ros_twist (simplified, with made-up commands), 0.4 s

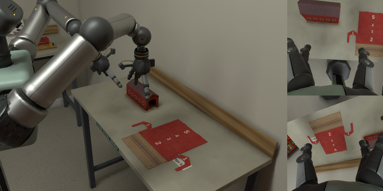R 558 42 1160, 0 0 -100, 0 100 0, 126, tips 0 -76 145, 23 103 129, 0 74 147, -23 103 129. L 484 258 1122, 50 10 -86, 20 -98 0, 126, tips 0 76 145, 23 -102 129, 0 -74 147, -23 -102 129. Base. Camera 203 -949 1711, 30 82 -48, 94 -34 1

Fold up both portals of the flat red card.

right_twist: {linear: {x: 0.015, y: -0.037, z: -0.017}, angular: {x: -0.01, y: 0.00, z: 0.39}}
right_gripper: {position: 0.114}
right_thumb: {thumb_x: 0.000, thumb_y: 0.026, thumb_z: 0.000}
right_index: {index_x: 0.000, index_y: 0.000, index_z: 0.000}
right_middle: {middle_x: 0.000, middle_y: -0.027, middle_z: 0.000}
right_ring: {ring_x: 0.000, ring_y: 0.000, ring_z: 0.000}
left_twist: {linear: {x: 0.017, y: -0.014, z: -0.014}, angular: {x: -0.02, y: 0.06, z: 0.00}}
left_gripper: {position: 0.114}
left_thumb: {thumb_x: 0.000, thumb_y: -0.027, thumb_z: 0.001}
left_index: {index_x: 0.000, index_y: 0.000, index_z: 0.000}
left_middle: {middle_x: 0.000, middle_y: 0.027, middle_z: 0.000}
left_ring: {ring_x: 0.000, ring_y: 0.000, ring_z: 0.000}
cmd_vel: {linear: {x: 0.000, y: 0.000}, angular: {z: 0.000}}
